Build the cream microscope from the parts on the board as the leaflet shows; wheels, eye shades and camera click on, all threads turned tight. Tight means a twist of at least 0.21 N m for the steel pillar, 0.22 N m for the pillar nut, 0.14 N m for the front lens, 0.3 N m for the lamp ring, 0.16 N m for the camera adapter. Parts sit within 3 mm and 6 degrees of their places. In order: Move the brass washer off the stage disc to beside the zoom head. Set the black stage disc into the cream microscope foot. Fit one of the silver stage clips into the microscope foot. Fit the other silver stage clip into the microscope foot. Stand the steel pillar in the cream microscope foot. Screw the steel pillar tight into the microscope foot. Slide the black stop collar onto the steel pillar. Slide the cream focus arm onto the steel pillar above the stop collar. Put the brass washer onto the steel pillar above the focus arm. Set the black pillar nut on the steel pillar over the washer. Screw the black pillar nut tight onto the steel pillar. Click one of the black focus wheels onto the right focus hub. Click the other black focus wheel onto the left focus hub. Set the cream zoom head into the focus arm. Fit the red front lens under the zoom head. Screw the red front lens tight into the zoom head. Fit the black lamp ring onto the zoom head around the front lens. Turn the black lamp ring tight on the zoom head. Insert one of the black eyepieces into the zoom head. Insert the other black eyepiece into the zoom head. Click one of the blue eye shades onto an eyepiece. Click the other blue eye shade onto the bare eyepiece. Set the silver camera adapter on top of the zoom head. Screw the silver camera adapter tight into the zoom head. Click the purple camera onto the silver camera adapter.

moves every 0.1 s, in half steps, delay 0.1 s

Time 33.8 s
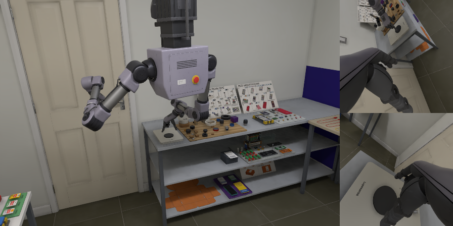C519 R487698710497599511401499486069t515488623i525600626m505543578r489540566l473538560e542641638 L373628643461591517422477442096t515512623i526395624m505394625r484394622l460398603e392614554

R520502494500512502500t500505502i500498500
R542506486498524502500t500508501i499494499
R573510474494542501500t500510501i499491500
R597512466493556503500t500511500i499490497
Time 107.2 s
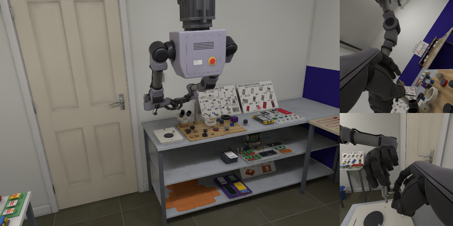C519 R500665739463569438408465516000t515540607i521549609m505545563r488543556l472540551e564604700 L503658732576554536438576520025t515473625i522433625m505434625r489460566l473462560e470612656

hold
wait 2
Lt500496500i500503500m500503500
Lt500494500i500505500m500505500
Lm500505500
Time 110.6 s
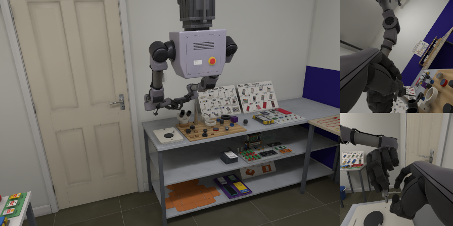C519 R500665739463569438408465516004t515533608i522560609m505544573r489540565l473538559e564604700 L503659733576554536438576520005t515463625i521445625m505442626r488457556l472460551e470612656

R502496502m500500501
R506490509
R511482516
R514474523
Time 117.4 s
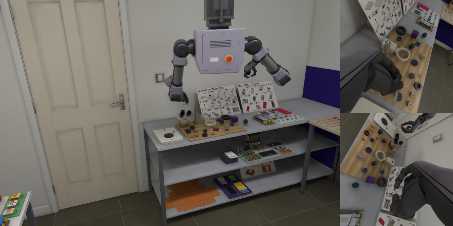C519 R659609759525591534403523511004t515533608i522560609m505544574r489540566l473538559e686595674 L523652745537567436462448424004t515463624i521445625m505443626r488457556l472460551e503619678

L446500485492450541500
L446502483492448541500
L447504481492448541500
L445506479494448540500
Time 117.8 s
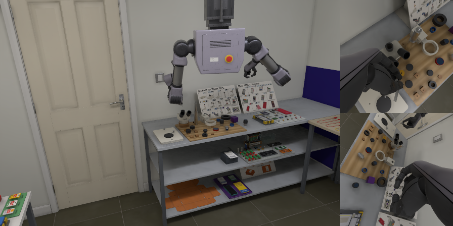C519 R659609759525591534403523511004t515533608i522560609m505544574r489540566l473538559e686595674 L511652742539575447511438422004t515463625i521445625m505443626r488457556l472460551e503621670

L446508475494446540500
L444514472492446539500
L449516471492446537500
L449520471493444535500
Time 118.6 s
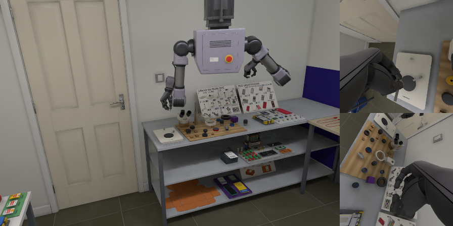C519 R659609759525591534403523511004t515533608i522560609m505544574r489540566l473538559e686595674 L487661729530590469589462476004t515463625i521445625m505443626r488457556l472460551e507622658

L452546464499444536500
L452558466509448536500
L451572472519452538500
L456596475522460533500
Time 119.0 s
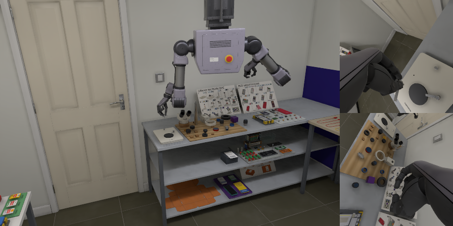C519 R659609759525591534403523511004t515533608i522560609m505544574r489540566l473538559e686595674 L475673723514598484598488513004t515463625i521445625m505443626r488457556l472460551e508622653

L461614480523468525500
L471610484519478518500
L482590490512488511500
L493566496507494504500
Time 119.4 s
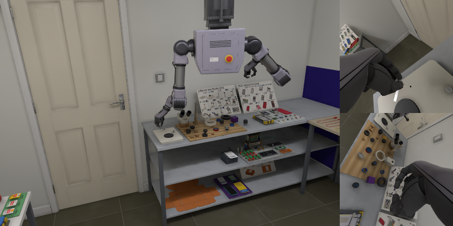C519 R659609759525591534403523511004t515533608i522560609m505544574r489540566l473538559e686595674 L468696720501600499595500530004t515463625i521445625m505443626r488457556l472460551e508622652

L498544498
L500524500
L502508500
Lt502488496m500508496
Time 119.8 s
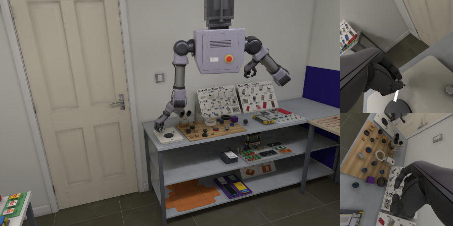C519 R659609759525591534403523511004t515533608i522560609m505544574r489540566l473538559e686595674 L468702720501600500595499531004t515463625i521445625m505443626r488457556l472460551e508622654

hold
hold
hold
hold
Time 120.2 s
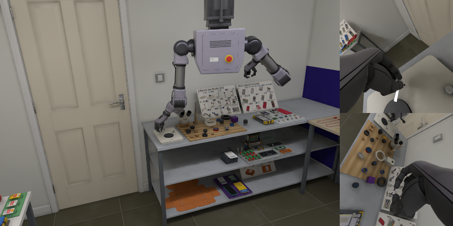C519 R659609759525591534403523511004t515533608i522560609m505544574r489540566l473538559e686595674 L468702720501600500595499531004t515463625i521445625m505443626r488457556l472460551e508622653

L498500498
hold
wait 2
L500502502497502504500
L502506502494506507500
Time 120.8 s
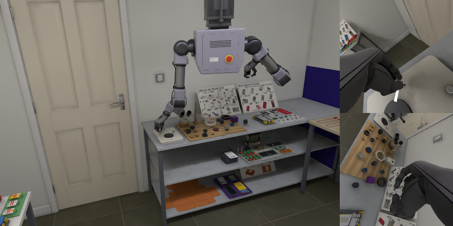C519 R659609759525591534403523511004t515533608i522560609m505544574r489540566l473538559e686595674 L468702720501600500595500531004t515463625i521445625m505443626r488457556l472460551e509622654

L504510503495508505500
L502512502
L500512500
L500510500
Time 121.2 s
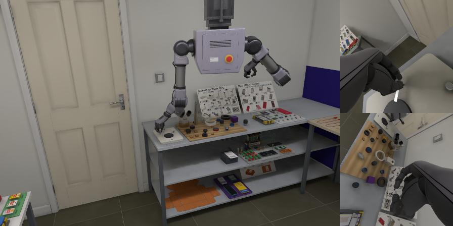C519 R659609759525591534403523511004t515533608i522560609m505544574r489540566l473538559e686595674 L468704720498600497596503527004t515463625i521445625m505443626r488457556l472460551e510622656

L500510500
L500510500t501490497i500504498m500507497
L500512498t501492498i500503499m500506498
hold
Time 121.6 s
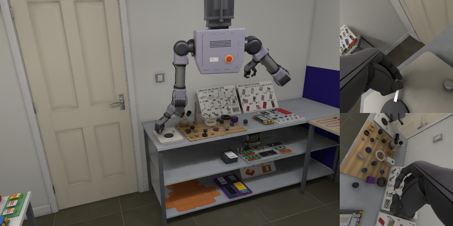C519 R659609759525591534403523511004t515533608i522560609m505544574r489540566l473538559e686595674 L468706720498600497596503527004t515463625i521445625m505443626r488457556l472460551e510622657

L500500500t501491497i500504499
Lt500489497m500506497
hold
hold
hold
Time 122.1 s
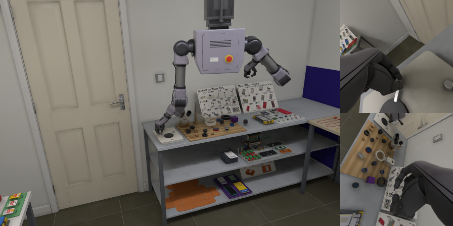C519 R659609759525591534403523511004t515533608i522560609m505544574r489540566l473538559e686595674 L468706720498600497596503527004t515463625i521445625m505443626r488457556l472460551e510622657

hold
Lt501490497
L498500498t500495499i500502500m500503499
Lt500501500i500499500m500500501
Lm500499500
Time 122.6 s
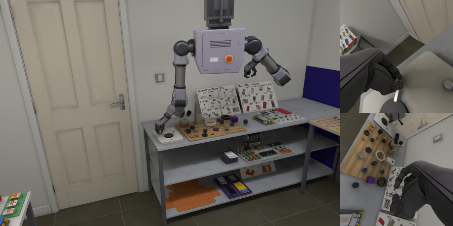C519 R659609759525591534403523511004t515533608i522560609m505544574r489540566l473538559e686595674 L468706720498600497596503527005t515464625i521445625m505443626r488457556l472460551e510622656

hold
Lt500500499i500499500m500499499
Lt500501500i500498500m500498500
Lt500505500i501494500m500494500r500500501l500500501
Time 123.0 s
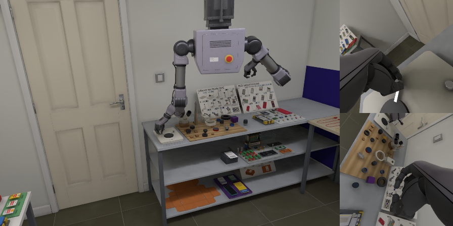C519 R659609759525591534403523511004t515533608i522560609m505544574r489540566l473538559e686595674 L468706720498600497596503527008t515466625i521444625m505441626r488457556l472460551e510622656

Lt500509499i501491500m500492499r500501505l500501504
Lt500506499m500495499r500503506
Lm500498500r500502507l500501504
Lt500499500r500501505l500501504
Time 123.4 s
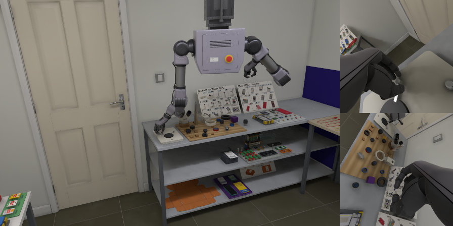C519 R659609759525591534403523511004t515533608i522560609m505544574r489540566l473538559e686595674 L468706720498600497596503527023t515473624i522435625m505434625r489459561l472461555e510622656

Lt500499500r500500504
Ll500501503
Ll500501502
hold
hold
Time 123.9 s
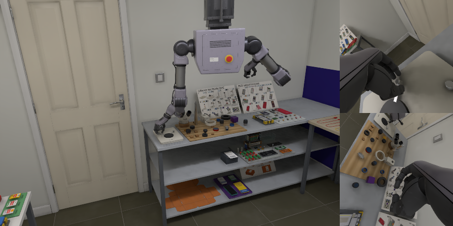C519 R659609759525591534403523511004t515533608i522560609m505544574r489540566l473538559e686595674 L468706720498600497596503527022t515472624i522434625m505434626r489460566l473462559e510622656

L500492500
L500480500
L500466500
L502454500
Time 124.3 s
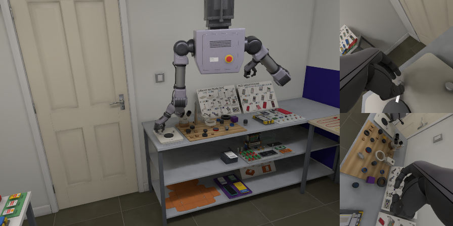C519 R659609759525591534403523511004t515533608i522560609m505544574r489540566l473538559e686595674 L468702720498600497596503527022t515472624i522434625m505434626r489460566l473462560e509622654

L502454502
L502464502
L500478500
hold
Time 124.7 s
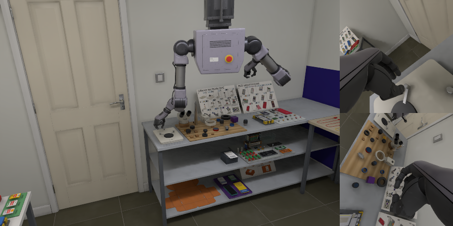C519 R659609759525591534403523511004t515533608i522560609m505544574r489540566l473538559e686595674 L468694720498600497596503527022t515472624i522434625m505434626r489460566l473462560e509622651

hold
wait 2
L502500502
hold
hold
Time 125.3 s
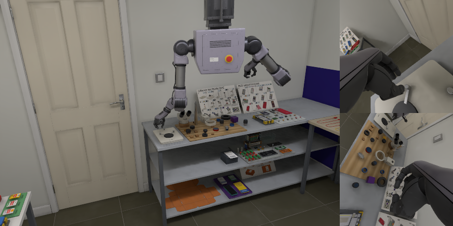C519 R659609759525591534403523511004t515533608i522560609m505544574r489540566l473538559e686595674 L468694720498600497596503527022t515472624i522434625m505434626r489460566l473462560e509622652

hold
B499499499
B491496491
B477491478
B463486465
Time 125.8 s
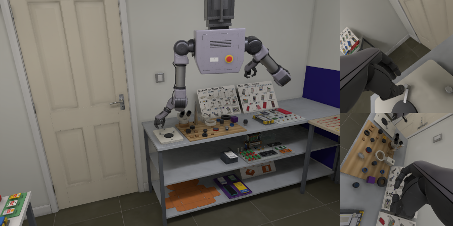C519 R662609756526591534403522513004t515533608i522560609m505544574r489540566l473538559e689595666 L470694721497600497597503525022t515472624i522434625m505434626r489460566l473462560e511622649

B454483456
B450481452
B451481453
B457484459
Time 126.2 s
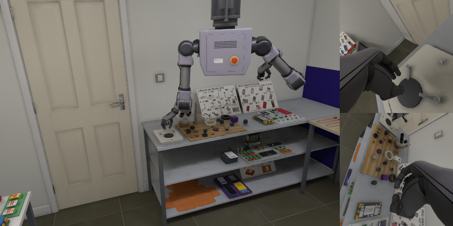C519 R683609721530591530406522526004t515533608i522560609m505544574r489540566l473538559e698595627 L489694712497600497599503512022t515472624i522434625m505434626r489460566l473462560e520622636

B470489471
B485494485
hold
hold
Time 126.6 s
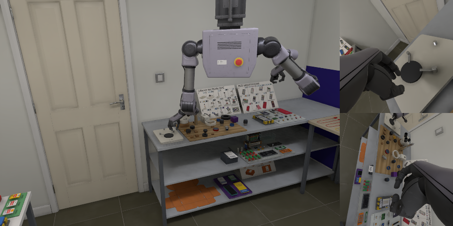C519 R693609701532591527408523533004t515533608i522560609m505544574r489540566l473538559e700595611 L498694706497600498600503504022t515472624i522434625m505434626r489460566l473462560e523622630

hold
hold
hold
L502498502500502500500t500501500i500499500m500499500
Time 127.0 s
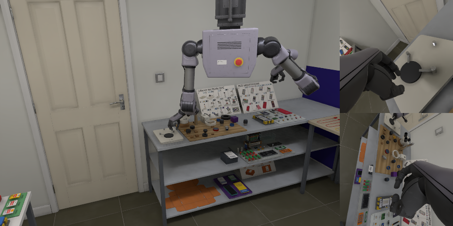C519 R693609702532591527408523532004t515533608i522560609m505544574r489540566l473538559e700595612 L498694707497600498600503505022t515472624i522434625m505434626r489460566l473462560e522622631

L510488512500510500500t500505500i500496500m500496500
L521474527500520500500t500508500i501492500m500492500
L537452548500536498500
L548434565500552498500
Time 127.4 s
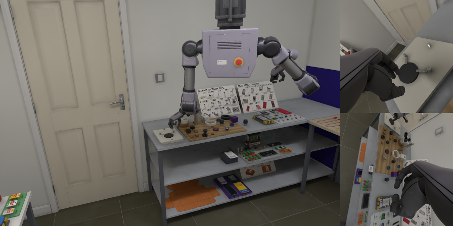C519 R693609702532591527408523532004t515533608i522560609m505544574r489540566l473538559e700595612 L501690711497600498600503493033t515477624i523429625m505429626r489460566l473462560e525622631

L556428575500558500500
L558430577500560500500
L559430581500564498500
L560434579498564498500
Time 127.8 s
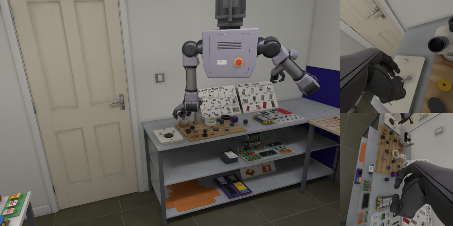C519 R693609702532591527408523532004t515533608i522560609m505544574r489540566l473538559e700595612 L513674728497600499587502451038t515480624i523426625m505426626r489460566l473462560e530622635

L560438579500562498500
L560444579500562498500
L558452577500564498500
L560456579500564498500
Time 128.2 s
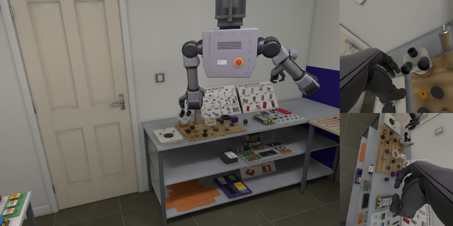C519 R693609702532591527408523532004t515533608i522560609m505544574r489540566l473538559e700595612 L526661745498600499554501416038t515480624i523426625m505426626r489460566l473462560e534621645

L560462579500562498500
L560466579499562496500
L556472577499560496500
L554474576500558498500
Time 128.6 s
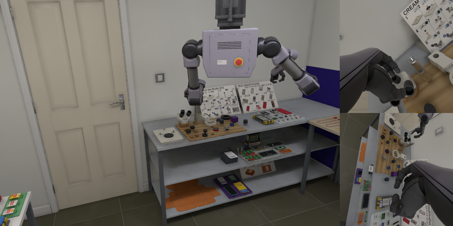C519 R693609702532591527408523532004t515533608i522560609m505544574r489540566l473538559e700595612 L539653763499600500510500400038t515480624i523426625m505426626r489460566l473462560e536618661

L543482558500546498500
L527488536500530498500
L513496517
L503500505500504498500
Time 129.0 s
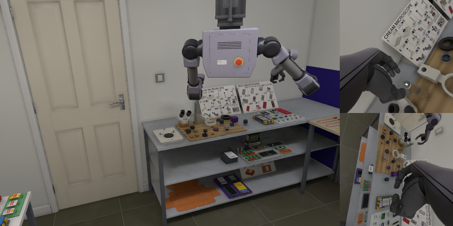C519 R693609702532591527408523532004t515533608i522560609m505544574r489540566l473538559e700595612 L547649774500600500480500402038t515480624i523426625m505426626r489460566l473462560e537613671

hold
hold
hold
hold
L500514498
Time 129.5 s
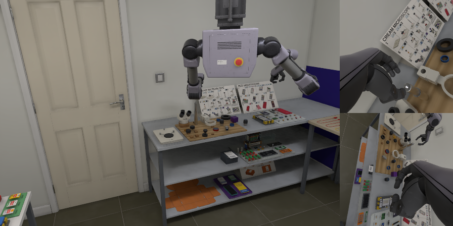C519 R693609702532591527408523532004t515533608i522560609m505544574r489540566l473538559e700595612 L548649774500600501479501402038t515480624i523426625m505426626r489460566l473462560e536613671

L500526498
L500534498
L500538500
L500536500
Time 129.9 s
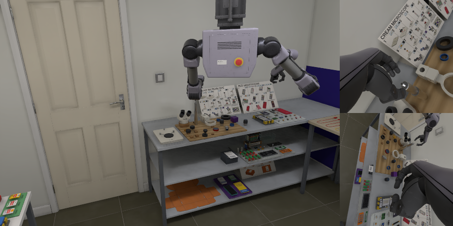C519 R693609702532591527408523532004t515533608i522560609m505544574r489540566l473538559e700595612 L548655774500600500479500402038t515480624i523426625m505426626r489460566l473462560e536614670

L500534500
L500528500
L500524498
L500512500500500502500
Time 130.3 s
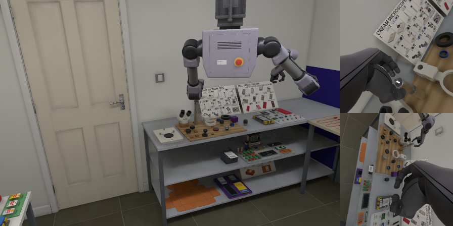C519 R693609702532591527408523532004t515533608i522560609m505544574r489540566l473538559e700595612 L548662774500600500479500402038t515480624i523426625m505426626r489460566l473462560e536614670

L500506500
L500500500500500500500
hold
Lt500499500i500501500m500502499
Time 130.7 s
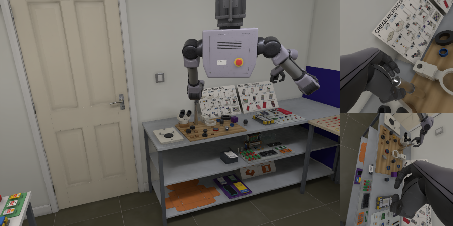C519 R693609702532591527408523532004t515533608i522560609m505544574r489540566l473538559e700595612 L548663774500600500479500402038t515480624i523426625m505426626r489460566l473462560e536614670

Lt500496500i500504500m500506499
Lm500505500
Lt500496500i500504500m500504500
Lt500497500i500504500m500504500
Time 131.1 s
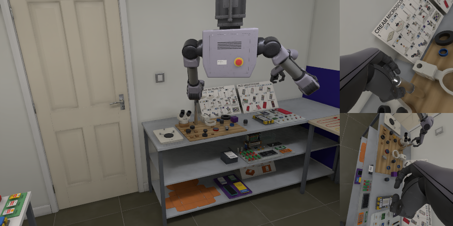C519 R693609702532591527408523532004t515533608i522560609m505544574r489540566l473538559e700595612 L547663774500600500479500402030t515476624i523430625m505431625r489460566l473462560e536614670

Lt500497500i500504500m500505500
Lt500497500i500504500
Lt500497500i500504500m500504500
Lt500497500i500504500m500499500
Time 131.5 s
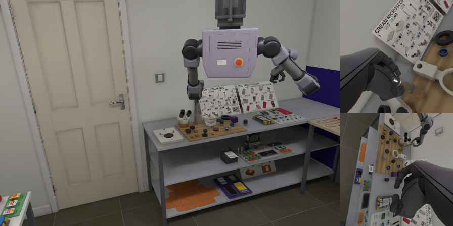C519 R693609702532591527408523532004t515533608i522560609m505544574r489540566l473538559e700595612 L547663774500600500479500402022t515473624i522435625m505436625r489460566l473462560e536614670

Lt500496500i500504500m500499500
Lt500501500i500504500
L500500500t500494499i500503499m500504499
Lt502477492i499511496m500512495r500500498l500500498
L500500500t504462483i499517493m500518492r500500497
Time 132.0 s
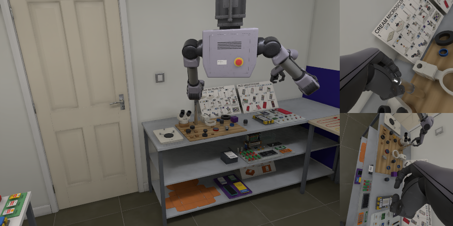C519 R693609702532591527408523532004t515533608i522560609m505544574r489540566l473538559e700595612 L548663774500600500479500402019t515471624i522438625m505436625r489460566l473462560e536614670

Lt505460480i498520491m500519490l500500497
Li498521491m500521490r500500497
Lr500500497l500500498
Ll500500498
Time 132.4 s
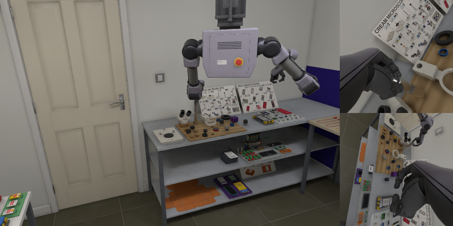C519 R693609702532591527408523532004t515533608i522560609m505544574r489540566l473538559e700595612 L548663774500600500479500402015t515468623i522439625m505436625r489460562l473462556e536614670

Lr500500497l500500498
hold
Lr500499497l500499498
L500498502
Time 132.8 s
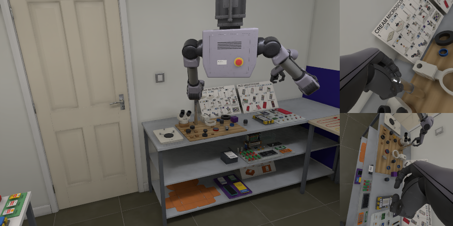C519 R693609702532591527408523532004t515533608i522560609m505544574r489540566l473538559e700595612 L548663774500600500479500402015t515468623i522439625m505436625r488459558l473462554e536614670

hold
Lt506462481r500499499l500499498
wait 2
L500490500r500499499l500499499
L500482500
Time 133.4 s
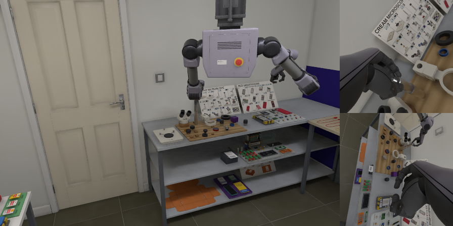C519 R693609702532591527408523532004t515533608i522560609m505544574r489540566l473538559e700595612 L547663774500600500479500402015t515468624i522439625m505436625r488458556l472460551e536614670

L500468502
L498456502500498500500
L494436501500496500500
L490426498500492500500
